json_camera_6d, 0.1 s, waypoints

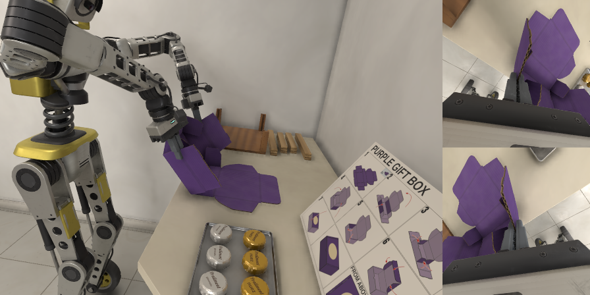R -121 20 810, 28 85 45, -51 53 -68, 3. L -87 -90 1108, 25 96 15, 33 6 -94, 3. Base. Camera 1311, 10 -93 -35
{"right": {"position": [-0.121, 0.020, 0.810], "rotation": [0.811, 0.038, -0.584, -0.511, 0.530, -0.676], "gripper": 0.003}, "left": {"position": [-0.087, -0.090, 1.108], "rotation": [0.911, -0.287, 0.296, 0.326, 0.062, -0.943], "gripper": 0.003}, "base": [0.000, 0.000, 0.000]}

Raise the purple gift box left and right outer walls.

{"right": {"position": [-0.108, 0.014, 0.815], "rotation": [0.872, 0.050, -0.487, -0.447, 0.488, -0.750], "gripper": 0.000}, "left": {"position": [-0.073, -0.088, 1.093], "rotation": [0.953, -0.209, 0.220, 0.253, 0.146, -0.956], "gripper": 0.000}, "base": [0.000, 0.000, 0.000]}
